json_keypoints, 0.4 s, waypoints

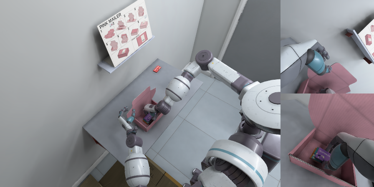R 639 40 898, 0 1 -100, 100 -3 0, 45, tips 21 23 153, 30 88 154, 6 88 154. L 702 184 1107, 38 -91 -17, -92 -39 0, 30, tips 21 -33 153, 30 -83 155, 6 -83 155. Base. Camera 167 591 2212, 42 -41 -81, -75 -66 -5
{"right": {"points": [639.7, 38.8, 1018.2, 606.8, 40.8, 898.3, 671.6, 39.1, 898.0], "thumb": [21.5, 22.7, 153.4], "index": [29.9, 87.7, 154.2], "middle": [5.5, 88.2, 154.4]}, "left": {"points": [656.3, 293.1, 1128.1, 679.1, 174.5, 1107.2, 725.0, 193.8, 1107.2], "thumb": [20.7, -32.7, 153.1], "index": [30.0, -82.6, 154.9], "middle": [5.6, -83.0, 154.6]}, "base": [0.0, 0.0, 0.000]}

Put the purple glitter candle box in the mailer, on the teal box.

{"right": {"points": [639.1, 38.7, 1016.8, 604.3, 40.3, 896.9, 673.4, 38.4, 896.7], "thumb": [21.4, 20.1, 153.5], "index": [29.9, 89.9, 154.4], "middle": [5.5, 90.1, 154.5]}, "left": {"points": [656.4, 292.7, 1128.0, 679.2, 174.1, 1107.2, 724.9, 193.3, 1107.1], "thumb": [21.0, -33.4, 153.1], "middle": [5.6, -82.4, 154.6]}, "base": [-0.2, 0.3, 0.000]}
